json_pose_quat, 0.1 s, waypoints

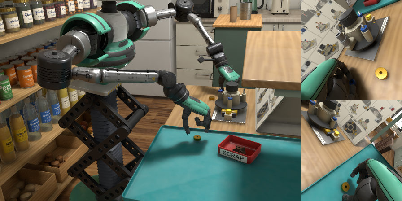R 490 -284 44, 1 -1 -100, 91 41 0, 30, tips 15 16 124, 15 77 126, 6 44 74, -10 40 66, -21 39 59. L 537 134 4, 0 0 -100, -81 59 0, 4, tips 17 -33 106, 18 -59 108, 7 -44 69, -10 -40 61, -21 -39 55. Base. Camera 685 -1207 558, -33 86 -39, 94 34 -5
{"right": {"position": [0.490, -0.284, 0.044], "rotation": [0.005, 0.543, 0.839, -0.002], "gripper": 0.030, "thumb": [0.015, 0.016, 0.124], "index": [0.015, 0.077, 0.126], "middle": [0.006, 0.044, 0.074], "ring": [-0.010, 0.040, 0.066], "little": [-0.021, 0.039, 0.059]}, "left": {"position": [0.537, 0.134, 0.004], "rotation": [0.000, -0.452, 0.892, -0.002], "gripper": 0.004, "thumb": [0.017, -0.033, 0.106], "index": [0.018, -0.059, 0.108], "middle": [0.007, -0.044, 0.069], "ring": [-0.010, -0.040, 0.061], "little": [-0.021, -0.039, 0.055]}, "base": [0.000, 0.000, 0.000]}

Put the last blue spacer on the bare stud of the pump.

{"right": {"rotation": [0.004, 0.545, 0.839, -0.004], "index": [0.015, 0.077, 0.125], "middle": [0.005, 0.044, 0.074], "ring": [-0.010, 0.040, 0.065], "little": [-0.021, 0.039, 0.060]}, "left": {"position": [0.537, 0.134, 0.011], "rotation": [0.005, -0.452, 0.892, -0.002], "gripper": 0.000, "thumb": [0.018, -0.038, 0.104], "index": [0.019, -0.053, 0.105], "middle": [0.007, -0.044, 0.067], "little": [-0.020, -0.039, 0.055]}}
